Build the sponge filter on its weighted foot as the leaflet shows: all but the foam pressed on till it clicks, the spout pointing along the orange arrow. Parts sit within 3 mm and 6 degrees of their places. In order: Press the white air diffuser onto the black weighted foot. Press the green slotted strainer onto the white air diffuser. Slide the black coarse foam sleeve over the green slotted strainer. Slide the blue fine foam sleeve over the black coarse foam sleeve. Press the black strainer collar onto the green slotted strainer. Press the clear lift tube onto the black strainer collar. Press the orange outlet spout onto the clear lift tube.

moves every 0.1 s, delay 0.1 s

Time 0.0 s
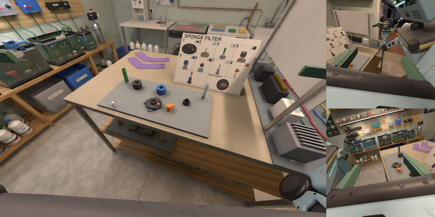C547 R564529288410507544544498590110e606601257 L434522284600507498497515401110e362576237

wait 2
L501501501499500500500
L502503504498499501500
L503505506497499502500e501500504
L505507508495499503500e502502507
L506509510493498503500e502501507
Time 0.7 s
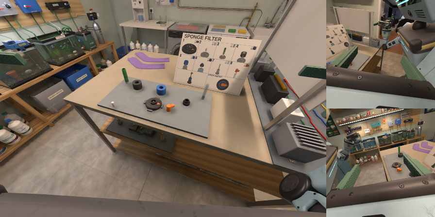C547 R564529289410507544544498590110e606601257 L435523286600508499498511401110e362575238

L507511512492497504500e502500507
L508513514492497505500e502499508
L510515516491497505500e502499509
L511517518489496506500e502499510
L512519519488495507500e502498511
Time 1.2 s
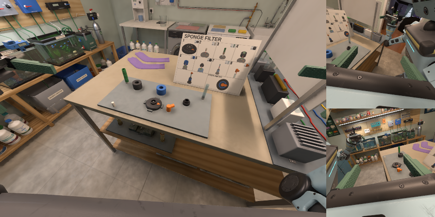C547 R564529289410507544544498590110e606601257 L440530294599517502503495400110e363575242

L512521519488494508500e503498511
L513523520488494508500e503498512
L514524521488493509500e503496513
L514526521487492510500e503495513
L513527521487491510500e503494513
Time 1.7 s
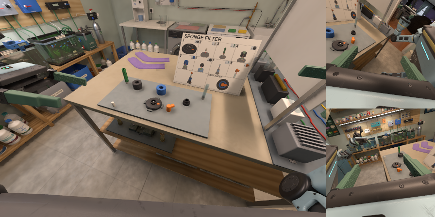C547 R564529289410507544544498590110e606601257 L447543305594533507516473405110e365574249

L512529521487490510500e503494513
L512529521488489511500
L511529521489488512500
L509530521490488512500e504490514
L506531520490487512500e503488513
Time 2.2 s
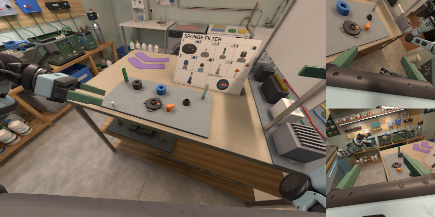C547 R564529289410507544544498590110e606601257 L454559317583554514542457420110e368571257

L504530520491486513500e503488513
L502529519493486513500e503488513
L499528519494485512500e504489512
L497527519496484512500e503488511
L495525519497485512500e502486510
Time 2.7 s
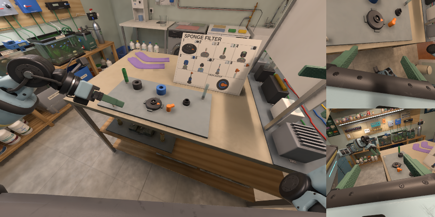C547 R564529289410507544544498590110e606601257 L455576328562574524571460442110e370565265

L492523518498485511500e502485509
L490521518500485511500e502486508
L488519517501485510500e503488508
L487516516502486509500e503488507
L486514515503487509500e502487506
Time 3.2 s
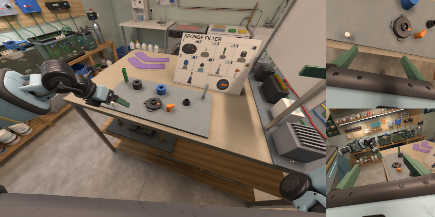C547 R564528288410507544544498590110e606600257 L450587338537585537591475466110e371557270

L485512515503487508500e503488506
L485510514504488507500e503490505
L485508513504489507500e501488504
L485506511504490506500e502488504
L485504511505491505500e501490502
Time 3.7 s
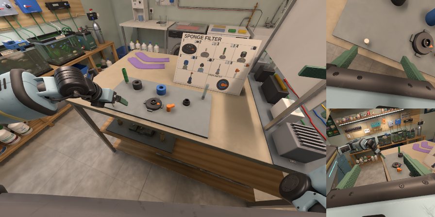C547 R564529288410507544544498590110e606601257 L442594346515586549599490487110e372550273

L486503510505493505500e500492501
L487503508504494504500e500493501
L490501507503494503500e501493502
L491500505503495503500e500493501
L493501504503497502500e500496500
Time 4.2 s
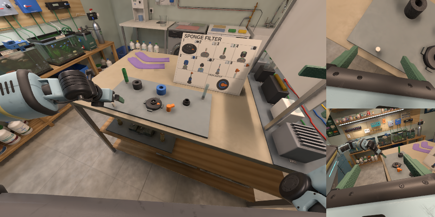C547 R564528288410507544544498590110e606601257 L436595351502583556600498500110e373546274

L495501503502498501500e499498499
L497500502501498501500
hold
hold
L500500500
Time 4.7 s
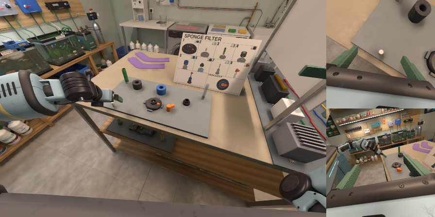C547 R564528288410507544544498590110e606601257 L434595352498581558600500503110e373545274

hold
L500500500500500500460
L500502501500500500460
L501504503500500500460
L501506505500500500460
L501506505500500500460
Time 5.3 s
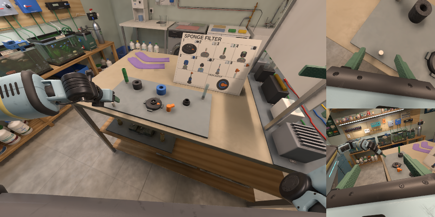C547 R564528288410507544544498590110e606601257 L434596353498581558600500503067e373545274

L501508505500500500469
L501511506
L501512505
L500511504
L500507503
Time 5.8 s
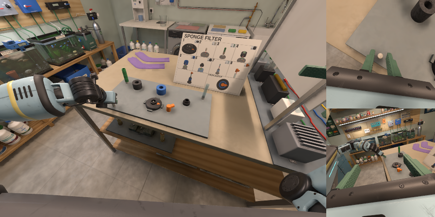C547 R564528288410507544544498590110e606601257 L434602356498581558600500503029e375547276

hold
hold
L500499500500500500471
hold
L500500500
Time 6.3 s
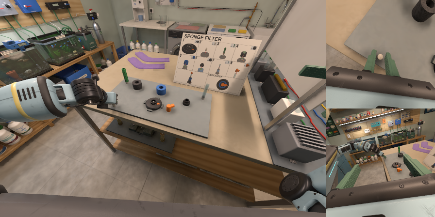C547 R564528288410507544544498590110e606601257 L434603356498581558600500503016e376548277

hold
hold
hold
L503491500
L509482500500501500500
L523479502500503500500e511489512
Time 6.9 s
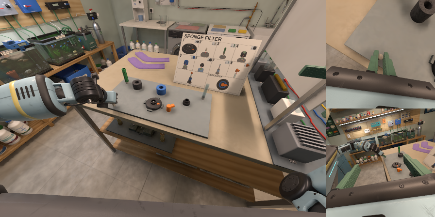C547 R564528288410507544544498590110e606601257 L435600356498581559600500503012e376548277

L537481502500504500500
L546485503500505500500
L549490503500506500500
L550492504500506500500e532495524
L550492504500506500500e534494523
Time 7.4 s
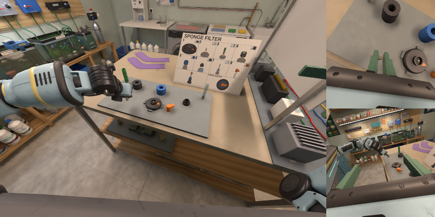C547 R564529289410507544544498590110e606601257 L457592357504581558600500494013e386544287

L550492503501506500500e535496521
L549493503501506500500e534497518
L545496503500505500500
L537502502500503500500
L524509501
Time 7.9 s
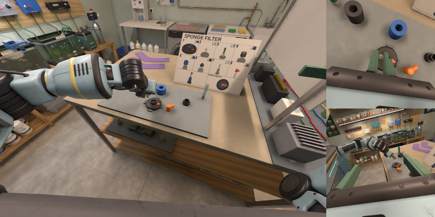C547 R564529289410507544544498590110e606601257 L486589359509581558599500483012e409543299

L512511501
L504508500
hold
hold
hold
L500501500500501499500
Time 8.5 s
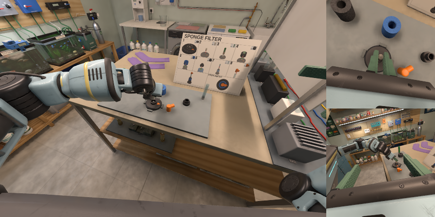C547 R564529289410507544544498590110e606601257 L489593359510581558599500483012e412544300

L499503499499501498500
L499504499499500498500
L499504499
L500505500
L500505500
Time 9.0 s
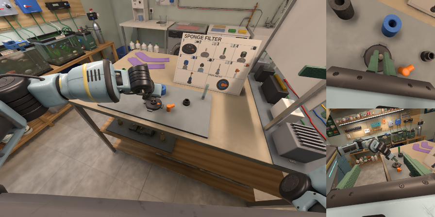C547 R564529289410507544544498590110e606601257 L488594359512581557598498483012e410546300

L500505500
L500505500
L500505500
L500505500
L500505500
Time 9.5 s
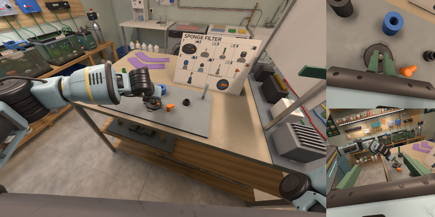C547 R564529289410507544544498590110e606601257 L488597359512581557598498483012e410547300

L500504500
L500504500
L500505500
L500506500
L500507500
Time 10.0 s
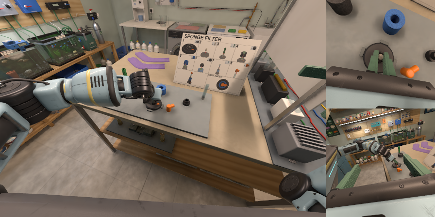C547 R564529289410507544544498590110e606601257 L488599359512581557598498483012e410548300

L500509500
L500501501500500500500
L500501500
hold
hold
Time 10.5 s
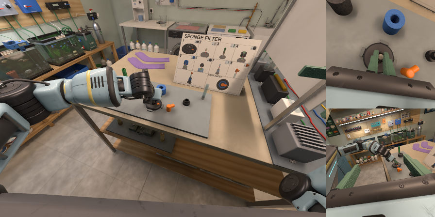C547 R564529289410507544544498590110e606601257 L488599359512581558598498483012e410549299

hold
hold
L500501500499500500523
hold
hold
hold
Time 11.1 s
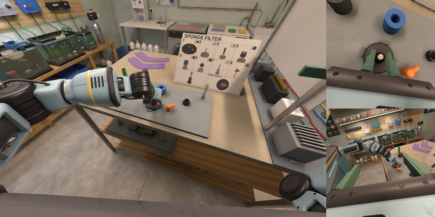C547 R564529289410507544544498590110e606601257 L488599359512581557598498483033e410549300

hold
hold
L498491495
L493482492
L482477501
L472476515501499500506
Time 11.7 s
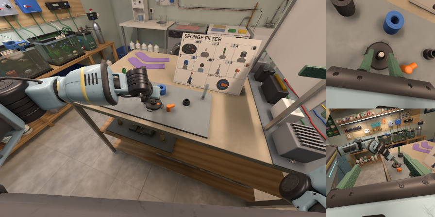C547 R564529289410507544544498590110e606601257 L486594357512581557598498483035e408547299

L468481527502498500500
L467488536503497500506
L466491539503496501500e492495496
L466491540503495501506e498495499
L466491540504496500500e499497500
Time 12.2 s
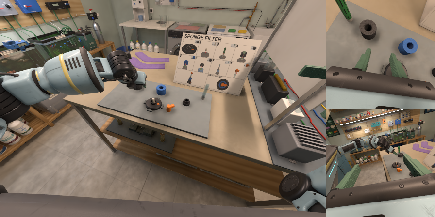C547 R564529289410507544544498590110e606601257 L468586375508578561599499488053e401543296

L467493539504496500500
L466492539504496500500
L467491540504496501500
L468492539504496501500
L471492535503497500500
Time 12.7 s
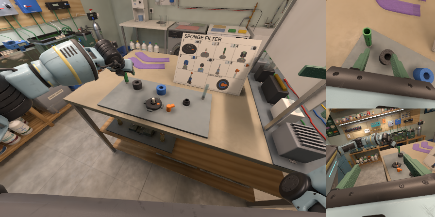C547 R564529289410507544544498590110e606601257 L449581397503574567600500496054e403542297

L477494527502498500500
L485496519
L493498510
hold
hold
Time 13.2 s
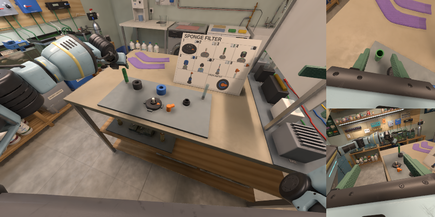C547 R564529289410507544544498590110e606601257 L440579407502573569600500498054e409542299

hold
L500509503501500499493
L500518507501500499485
L500524509501500499500
L500523510
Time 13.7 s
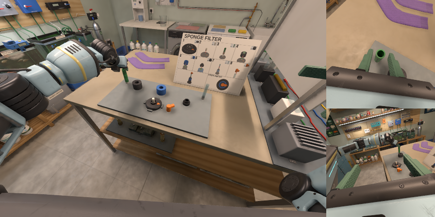C547 R564529289410507544544498590110e606601257 L440584409502572569600499498039e410545300

L500521507500500499500
L501514504
L500507502
hold
L500500500
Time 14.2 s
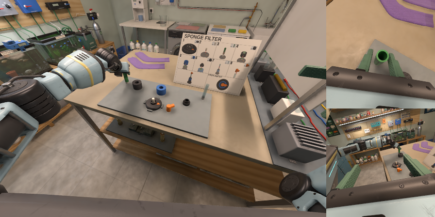C547 R564529289410507544544498590110e606601257 L440592412503572570600498498039e415549301

L500500500500500500461
hold
hold
hold
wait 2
L500492500
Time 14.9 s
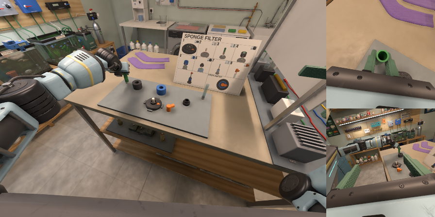C547 R564529289410507544544498590110e606601257 L440592412503572570600498498023e415549301

L500483500
L500477500
L503475498
L511473489
L520475479500502500500
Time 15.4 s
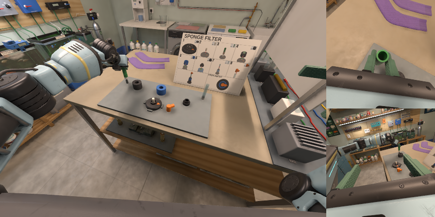C547 R564529289410507544544498590110e606601257 L442581411503572570600498498023e414545301

L527484470500503500500
L531494466499503500500e482492492
L533498465499504500500e486493494
L534498465499504500500
L534499464499504500500
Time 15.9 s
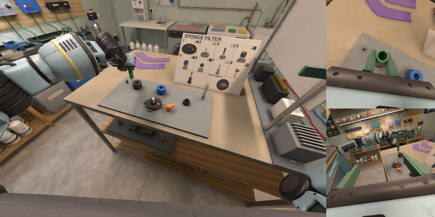C547 R564528288410507544544498590110e606600257 L457575394507572569600498492023e405539297

L534497464500504499500
L534498464500504500500
L534499464499503500500
L535498464499503500500
L533499465499504500500e508495503
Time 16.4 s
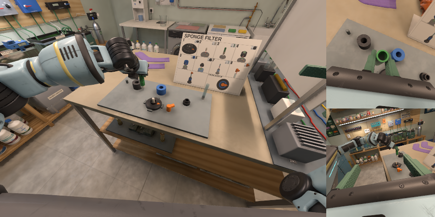C547 R564528288410507544544498590110e606600257 L476573374512572568599498485023e403539297

L528502470e508497503
L524507475e510501504
L515512484500501500500e507504503
L507512492
L502508497
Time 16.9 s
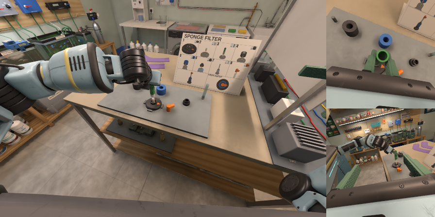C547 R564529288410507544544498590110e606601257 L488577361514572568598498482023e408538299

hold
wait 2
L500501500
L500502500
L500504500
L500505500
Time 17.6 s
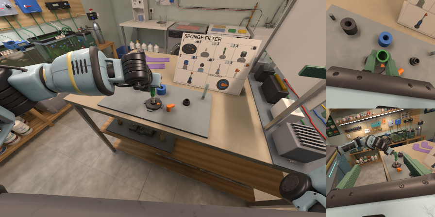C547 R564528288410507544544498590110e606601257 L489578360514572568598498482023e408540299

L500505500
L500505500
L500506500
L500506500
L500505500
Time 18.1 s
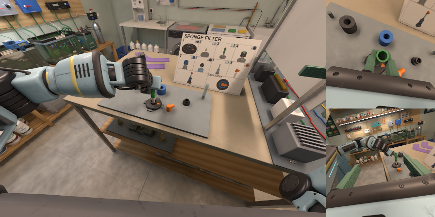C547 R564528288410507544544498590110e606601257 L489581360514572568598498482023e408541299

L500505499
L500505499
L500505500
L500505500
L500505500
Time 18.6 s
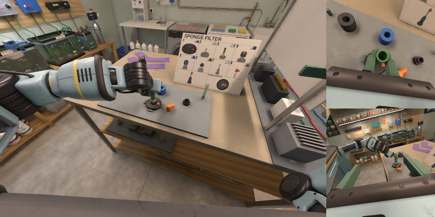C547 R564528288410507544544498590110e606601257 L489584360514572568598498482023e408543299

L500506500
L500506500
L500505500
L500505500
L500505500
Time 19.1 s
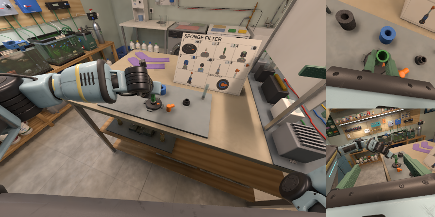C547 R564528288410507544544498590110e606601257 L489587360514572568598498482023e408545299

L500506500
L500508500
L500510500
L500501500
hold
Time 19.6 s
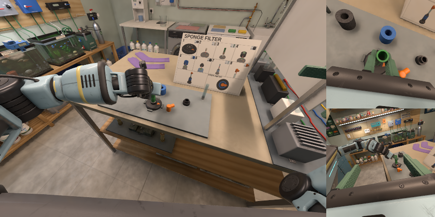C547 R564529289410507544544498590110e606601257 L489588361514572568598498482023e408546299

hold
hold
hold
hold
L500501500499500500523
hold
